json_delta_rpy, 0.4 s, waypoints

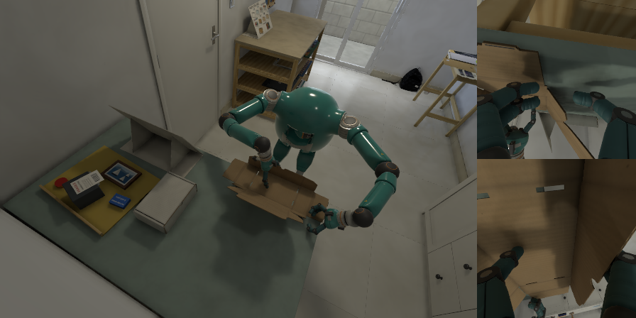R 506 -31 878, -13 33 -94, -99 2 15, 103, tips 0 -61 145, 12 60 147, -12 58 147. L 640 206 866, -1 -67 -74, 100 5 -6, 45, tips 0 31 129, 12 -31 131, -12 -31 130. Base. Camera 1229 69 1794, -61 -25 -75, -45 89 7

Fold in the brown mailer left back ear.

{"right": {"position": {"x": 1.4, "y": -1.1, "z": -4.7}, "rotation": {"roll": -0.7, "pitch": 9.4, "yaw": 0.1}, "grip": 0.65, "thumb": {"thumb_x": 0.0, "thumb_y": 10.3, "thumb_z": 0.8}, "index": {"index_x": 0.0, "index_y": -7.3, "index_z": 1.1}, "middle": {"middle_x": 0.0, "middle_y": -6.3, "middle_z": 1.0}}, "left": {"position": {"x": -6.5, "y": -44.0, "z": 7.1}, "rotation": {"roll": -0.3, "pitch": 0.7, "yaw": 0.9}, "thumb": {"thumb_x": 0.0, "thumb_y": 0.3, "thumb_z": 0.3}, "index": {"index_x": 0.0, "index_y": 0.3, "index_z": -0.1}, "middle": {"middle_x": 0.0, "middle_y": -0.3, "middle_z": 0.1}}}
